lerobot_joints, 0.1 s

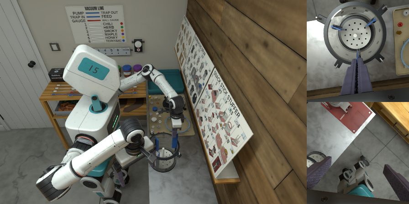R joints 162 50 -126 88 -49 115 -101, 359 -338 1294, 0 0 -100, -72 -70 0, 128. L joints 124 7 -112 72 -53 86 67, 491 20 1115, 0 0 -100, -19 98 0, 3. Torso joints 394. Base. Camera 481 -702 1997, -11 75 -66, 99 15 -1
{"right_j1.pos": 161.6, "right_j2.pos": 50.4, "right_j3.pos": -126.0, "right_j4.pos": 88.3, "right_j5.pos": -49.2, "right_j6.pos": 115.1, "right_j7.pos": -101.2, "right_grip.pos": 100, "left_j1.pos": 123.5, "left_j2.pos": 7.0, "left_j3.pos": -112.5, "left_j4.pos": 71.8, "left_j5.pos": -53.1, "left_j6.pos": 85.9, "left_j7.pos": 67.4, "left_grip.pos": 2, "t1.pos": 393.7, "forward.pos": 0.0, "left.pos": 0.0, "turn_left.pos": 0.0}

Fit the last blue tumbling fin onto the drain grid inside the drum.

{"right_j1.pos": 161.6, "right_j2.pos": 50.3, "right_j3.pos": -126.0, "right_j4.pos": 88.2, "right_j5.pos": -49.2, "right_j6.pos": 115.1, "right_j7.pos": -101.3, "right_grip.pos": 100, "left_j1.pos": 122.6, "left_j2.pos": 7.3, "left_j3.pos": -113.0, "left_j4.pos": 73.1, "left_j5.pos": -53.9, "left_j6.pos": 84.3, "left_j7.pos": 67.9, "left_grip.pos": 0, "t1.pos": 393.6, "forward.pos": 0.1, "left.pos": 0.0, "turn_left.pos": 0.0}
